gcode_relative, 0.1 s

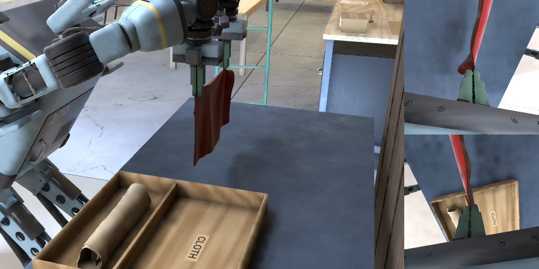R 551 -123 1087, 0 1 -100, 100 -1 0, 2. L 550 124 1089, 1 0 -100, -100 0 -1, 1. Base. Camera 910 -1262 1497, -27 88 -40, 95 30 1

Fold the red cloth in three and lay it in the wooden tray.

T1 G91 G1 X0.0 Y0.0 Z0.0 A0.0 B0.0 C0.0 S0.3
T2 G91 G1 X0.0 Y0.0 Z0.0 A0.0 B0.0 C0.0 S2.4
M100 (base) 0.4 -17.6 0.1
